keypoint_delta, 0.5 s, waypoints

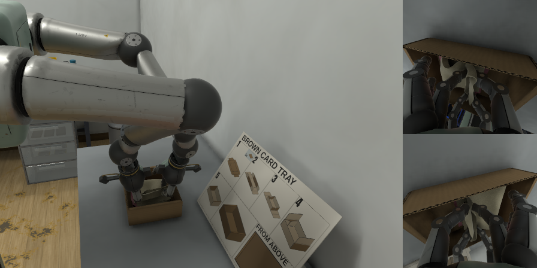R -164 619 748, 8 92 38, -28 -35 90, 0, tips 0 -9 146, 23 77 145, 0 7 149, -23 87 141. L -81 619 778, -28 92 26, 28 34 -90, 0, tips 0 10 146, 23 -78 145, 0 -7 148, -23 -77 145. Base. Camera 670, 3 45 89, 100 -8 0

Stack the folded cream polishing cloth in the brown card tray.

R500500502499499499499499499t500512495i500501500m500479490r500500500 L499500502t500487494i500500500m500521490r500499500 B500500500
